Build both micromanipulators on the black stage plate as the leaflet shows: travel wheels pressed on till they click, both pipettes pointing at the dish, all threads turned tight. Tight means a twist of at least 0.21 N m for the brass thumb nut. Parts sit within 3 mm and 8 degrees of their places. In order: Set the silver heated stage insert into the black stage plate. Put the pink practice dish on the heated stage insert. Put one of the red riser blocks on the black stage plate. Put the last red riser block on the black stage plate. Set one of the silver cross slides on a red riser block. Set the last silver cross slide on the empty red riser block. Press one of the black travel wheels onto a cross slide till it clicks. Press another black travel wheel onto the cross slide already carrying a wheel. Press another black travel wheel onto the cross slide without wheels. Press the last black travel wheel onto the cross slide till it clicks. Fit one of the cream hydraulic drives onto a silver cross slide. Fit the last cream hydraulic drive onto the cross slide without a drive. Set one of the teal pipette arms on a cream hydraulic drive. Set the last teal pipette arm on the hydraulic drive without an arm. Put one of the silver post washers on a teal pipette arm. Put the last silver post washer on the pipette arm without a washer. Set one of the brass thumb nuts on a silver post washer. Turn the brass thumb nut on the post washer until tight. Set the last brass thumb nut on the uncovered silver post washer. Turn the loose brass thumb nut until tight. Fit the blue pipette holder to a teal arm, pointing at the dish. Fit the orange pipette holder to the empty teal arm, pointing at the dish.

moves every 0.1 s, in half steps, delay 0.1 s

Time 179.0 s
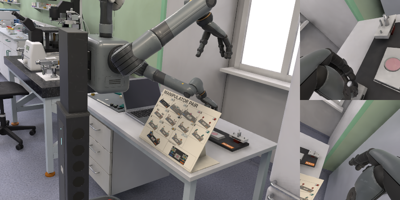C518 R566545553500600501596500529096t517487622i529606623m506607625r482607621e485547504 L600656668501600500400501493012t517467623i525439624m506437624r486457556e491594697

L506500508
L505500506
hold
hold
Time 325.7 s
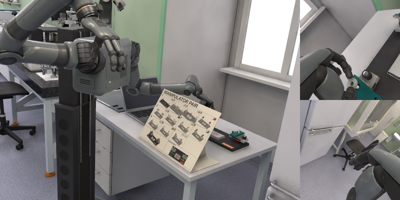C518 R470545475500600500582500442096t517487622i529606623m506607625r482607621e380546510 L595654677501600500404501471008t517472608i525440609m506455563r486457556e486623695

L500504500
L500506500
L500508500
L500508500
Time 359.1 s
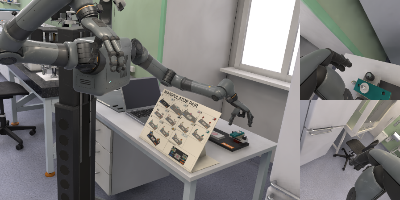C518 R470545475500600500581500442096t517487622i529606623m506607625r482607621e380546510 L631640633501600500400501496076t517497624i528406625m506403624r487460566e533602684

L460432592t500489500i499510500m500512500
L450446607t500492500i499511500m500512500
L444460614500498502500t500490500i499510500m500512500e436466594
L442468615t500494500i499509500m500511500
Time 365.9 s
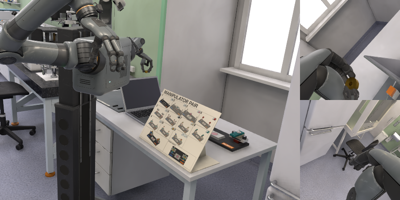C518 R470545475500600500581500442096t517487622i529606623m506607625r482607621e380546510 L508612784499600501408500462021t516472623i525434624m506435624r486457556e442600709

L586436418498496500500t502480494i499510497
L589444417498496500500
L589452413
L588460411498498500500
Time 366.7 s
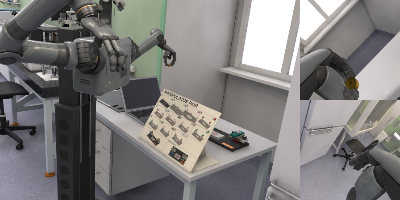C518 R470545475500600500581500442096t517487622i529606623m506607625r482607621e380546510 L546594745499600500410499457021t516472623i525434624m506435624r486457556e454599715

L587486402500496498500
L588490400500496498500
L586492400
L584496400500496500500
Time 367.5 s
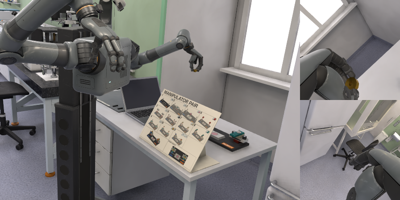C518 R470545475500600500581500442096t517487622i529606623m506607625r482607621e380546510 L584593701499600500413499451021t516472623i525434624m506435624r486457556e486588724

L579516395500496498500
L577520394
L574522396498498498500
L572526397498496498500
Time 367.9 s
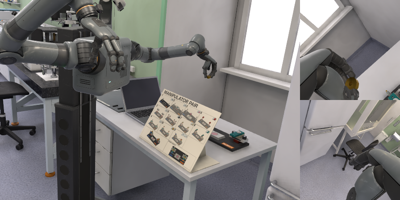C518 R470545475500600500581500442096t517487622i529606623m506607625r482607621e380546510 L598597681499600501414500450021t516472623i525434624m506435624r486457556e507575721

L567530405498496498500
L564534410496496497500
L562540406496498499500
L564550398498498500500
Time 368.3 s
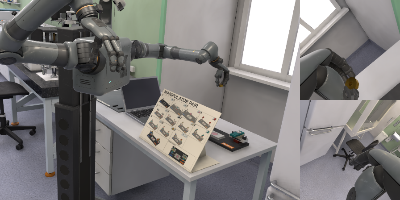C518 R470545475500600500581500442096t517487622i529606623m506607625r482607621e380546510 L612604661500600500416500446021t516472623i525434624m506435624r486457556e526572710

L563560394
L558568395498500498500
L553580402498500498500
L546590409498498498500
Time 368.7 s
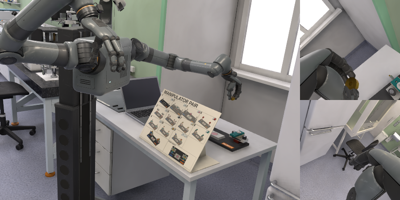C518 R470545475500600500581500442096t517487622i529606623m506607625r482607621e380546510 L625619640500600500417500445021t516472623i525434624m506435624r486457556e540584690

L537602423
L529612440
L518606459498500500500e504534448
L508586477e500524467
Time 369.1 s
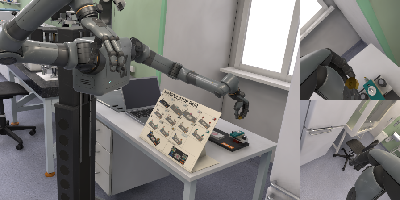C518 R470545475500600500581500442096t517487622i529606623m506607625r482607621e380546510 L632641627500600501417500444021t516472623i525434624m506435624r486457556e543592675

L502556490
L499526496
hold
hold
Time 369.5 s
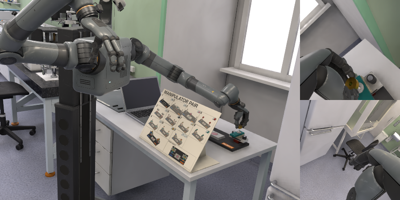C518 R470545475500600500581500442096t517487622i529606623m506607625r482607621e380546510 L632648625500600500417500444021t516472623i525434624m506435624r486457556e543594672

hold
L500502500
L502504500500498500500
L502506500
L502506500
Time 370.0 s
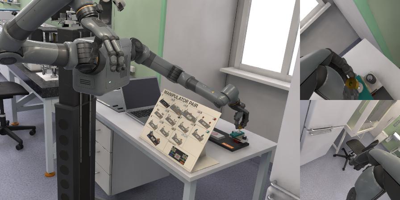C518 R470545475500600500581500442096t517487622i529606623m506607625r482607621e380546510 L633649625500600500418500443021t516472623i525434624m506435624r486457556e543595672

L500508500
L500510502
L500510502
L500510500
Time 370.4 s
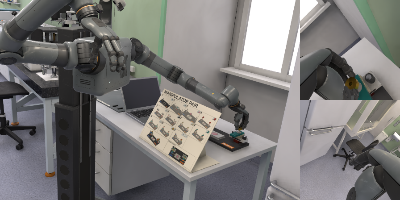C518 R470545475500600500581500442096t517487622i529606623m506607625r482607621e380546510 L633651626500600500418500443021t516472623i525434624m506435624r486457556e543595671

L498510498
L498508498
L498506500
hold
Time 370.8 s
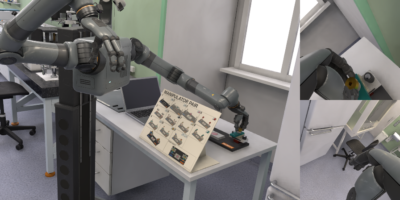C518 R470545475500600500581500442096t517487622i529606623m506607625r482607621e380546510 L633652626500600500418500443021t516472623i525434624m506435624r486457556e542596671

L498506500500500500500
L500500500
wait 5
Lt501490498i500505499m500505498
Lt500501500i500501500m500501500
Li500499500m500499500
L498502498t500501500i500498500m500498500
Lt500501500i500498500m500498500
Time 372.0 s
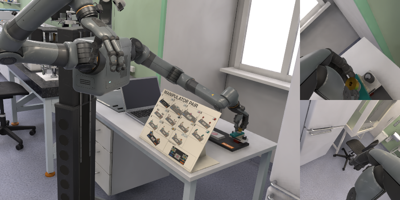C518 R470545475500600500581500442096t517487622i529606623m506607625r482607621e380546510 L633652626501600500418500443025t516474623i525432624m506433625r486457556e542596671

Lt500502500i500498500m500498500
Lt500507500i501493500m500492500r500501504
Lm500491499r500501505
Lt501505500i500496500m500495500r500501505
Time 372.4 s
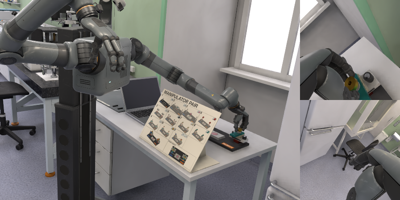C518 R470545475500600500581500442096t517487622i529606623m506607625r482607621e380546510 L633653625500600500418500443034t516478623i526427625m506427625r487458559e542596671

Lr500501505
L505500505m500501500r500501505
L512500510m500501500r500501504
L514500523
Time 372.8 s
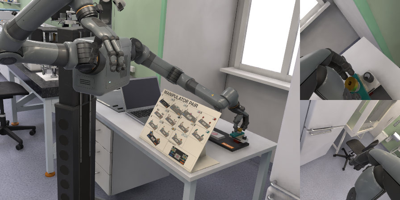C518 R470545475500600500581500442096t517487622i529606623m506607625r482607621e380546510 L633653626500600500418500443040t517481623i526425625m506424624r487460565e543596671

L506500542
L513502549
L536500537t500496500
L549500509t501493500
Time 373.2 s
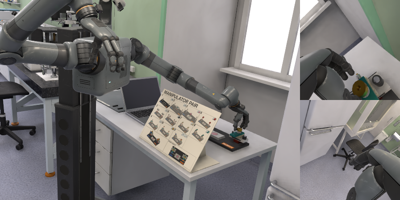C518 R469545475500600500581500442096t517487622i529606623m506607625r482607621e380546510 L636653634500600500418500443046t515487623i526425625m506425625r487460566e542595673

L548500470t503492500
L526500448t504494500
L493500440t505499501
R496500497 L465502459t504504501
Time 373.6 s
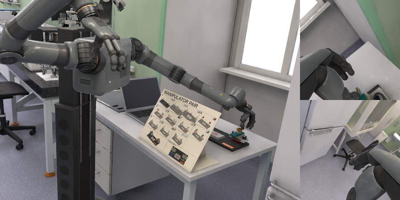C518 R470545475500600500581500442096t517487622i529606623m506607625r482607621e380546510 L643653627500600500418500443033t517474623i526425625m506425625r487460566e545594663

L449502492t502507501
L456500530t499505500e484506562
R501498504 L478502553
R504500503 L506502556t496501500
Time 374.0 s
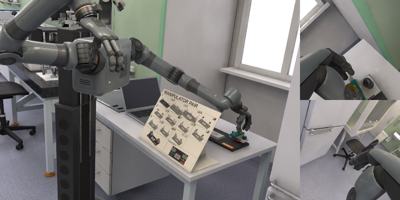C518 R469545475500600500581500442096t517487622i529606623m506607625r482607621e380546510 L635653630501600500417501444044t519486624i526425625m506425625r487460566e542596673

L536500539t496496500
R504500501 L549500509t498493500
L548500472t501492500
R501502496 L526500446t504493500
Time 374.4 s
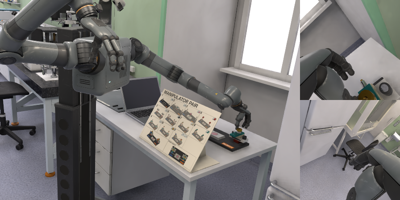C518 R470545475500600500581500442096t517487622i529606623m506607625r482607621e380546510 L641653635500600500418500443042t512483624i526425625m506425625r487460566e544594667

L495500438t506498500
R497502495 L466502455t505504500
R494500499 L447502490t503508501
L454502528t500509501
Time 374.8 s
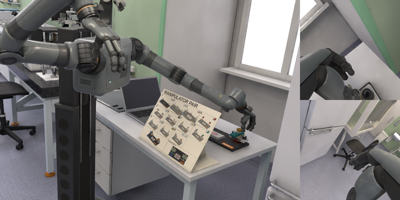C518 R470545474500600501581500442096t517487622i529606623m506607625r482607621e380546510 L638653625500600500418500443036t519477623i526425625m506425625r487460566e544596666

R501496506 L478500555t499506500e485500560
L506502554t497503500e495490536
R506500501 L535502539t497498500
L549502509t499494500
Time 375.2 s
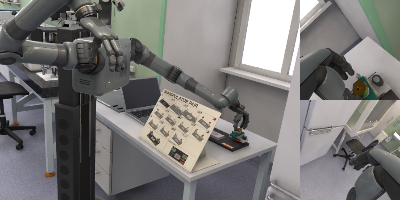C518 R469545475501600500581500442096t517487622i529606623m506607625r482607621e380546510 L636653634501600500418500443048t517489624i526425625m506425625r487460566e542595673

L548500472t502491500
R500502498 L528498446t505491500
L498500436t507496500
R497502495 L466502453t506504501
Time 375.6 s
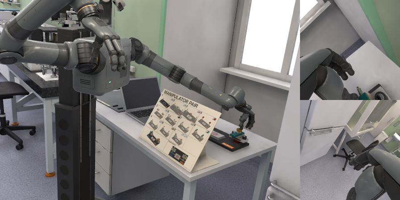C518 R470545475500600500582500442096t517487622i529606623m506607625r482607621e380546510 L644653630500600500418500443033t515474623i526425625m506425625r487460566e545594663

L447502488t503508501
L454500526t500507501
R501496506 L478500555t498504500
L508502556t497501500
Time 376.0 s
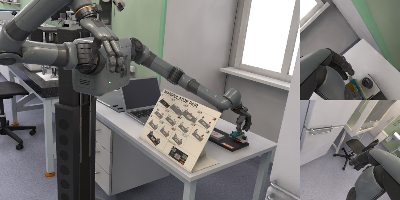C518 R469545475500600500581500442096t517487622i529606623m506607625r482607621e380546510 L635653628501600500417501444042t520483624i526425625m506425625r487460566e542597672

L537502539t497497500
L550500507t499494500
L548498470t501492500
L526498446t504494500e520486439
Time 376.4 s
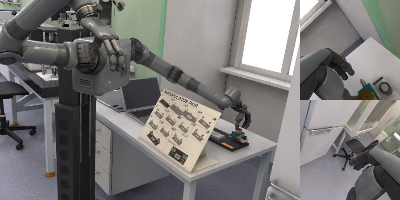C518 R470545475500600500582500442096t517487622i529606623m506607625r482607621e380546510 L642654634500600500418500443039t512480623i526425625m506425625r487460566e544595667

L495500438t506498500
R497502495 L468502455t505505501
L449502488t502509501
R495498503 L455500512t499509501
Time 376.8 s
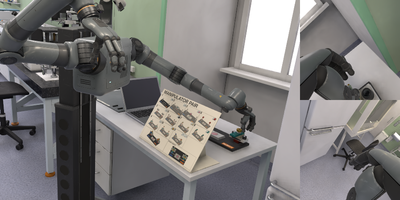C518 R470545474500600501581500442096t517487622i529606623m506607625r482607621e380546510 L638654625500600500418500443037t519478623i526425625m506425625r487460566e544595666

L477500514t499506500
R503498505 L496500509t498503500
R506500499 Lt498500500
hold
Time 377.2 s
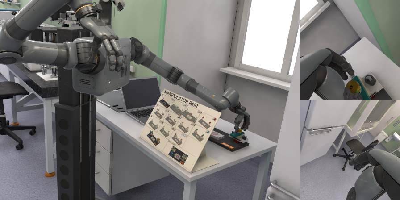C518 R470545475500600500581500442096t517487622i529606623m506607625r482607621e380546510 L635654627501600500418500443042t518484624i526425625m506425625r487460566e542596670

Lt499498500
R498500502 Lt499497500
R498500502 L500500500
L501498504
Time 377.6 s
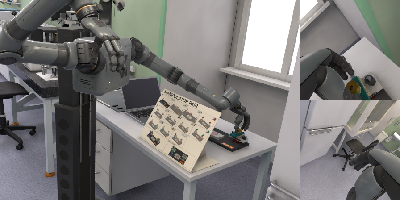C518 R470545475500600500581500442096t517487622i529606623m506607625r482607621e380546510 L635654627500600500418500443041t517483624i526425625m506425625r487460566e542596670

L501498527
L503500547t500497499
L522500545
L544500526t500492499
